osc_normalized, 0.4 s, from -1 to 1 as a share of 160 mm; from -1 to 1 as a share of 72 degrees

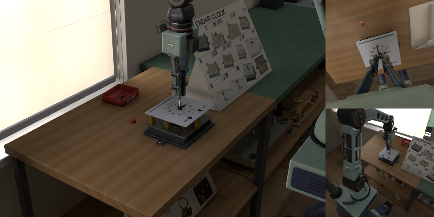R 480 42 131, 1 0 -100, 0 -100 0, 13. Base. Camera -144 1004 671, 51 -72 -46, -82 -58 0

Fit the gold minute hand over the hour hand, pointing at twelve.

[-0.012, 0.000, -0.031, 0.000, 0.000, 0.000, 1.00, 0.000, 0.000, 0.000]
